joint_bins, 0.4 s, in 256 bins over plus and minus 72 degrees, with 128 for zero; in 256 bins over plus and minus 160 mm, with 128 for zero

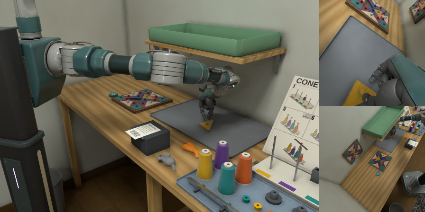R joints 85 101 -102 74 135 -65 -88, 351 -594 59, 1 0 -100, 71 70 1, 12, tips 15 28 124, 15 66 125, 7 43 74, -10 41 66, -22 39 60. Torso joints 652. Base. Camera -732 -727 558, 88 28 -39, 29 -96 -3

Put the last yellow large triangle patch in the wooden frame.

127 127 126 127 130 129 126 30 128 128 128 128 128 128 128 128 128 128 128 128 128 128 128 128 128 128 128
